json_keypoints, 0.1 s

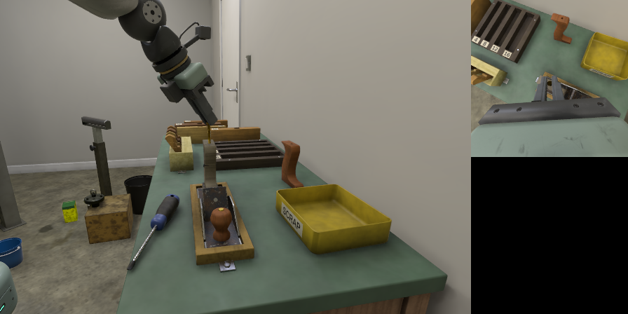R 515 282 192, 50 29 -82, 51 -86 0, 9. Camera 464 -307 287, 17 94 -30, 98 -18 0
{"arm": {"points": [455.5, 247.2, 290.2, 507.5, 294.2, 191.7, 522.3, 268.9, 191.9]}}

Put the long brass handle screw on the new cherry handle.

{"arm": {"points": [455.5, 247.3, 330.0, 509.9, 290.3, 231.5, 520.1, 272.9, 231.6]}}
